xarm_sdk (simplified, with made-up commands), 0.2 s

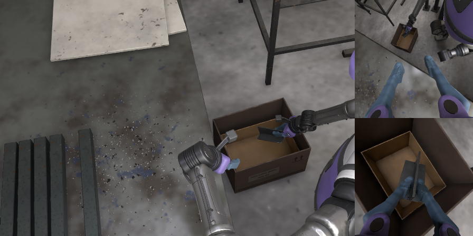R 490 -282 237, 57 9 -82, 16 -99 0, 4. L 401 245 882, 0 -57 -82, -100 0 0, 49. Camera 18 786 2093, 40 -39 -83, -79 -61 -9
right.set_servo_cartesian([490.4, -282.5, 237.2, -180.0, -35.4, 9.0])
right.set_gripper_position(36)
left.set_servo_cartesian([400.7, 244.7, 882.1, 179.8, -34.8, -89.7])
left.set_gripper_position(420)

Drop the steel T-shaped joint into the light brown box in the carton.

right.set_servo_cartesian([490.5, -281.3, 228.6, -179.6, -35.5, 8.9])
right.set_gripper_position(1)
left.set_servo_cartesian([400.4, 244.7, 882.3, 179.8, -34.8, -89.7])
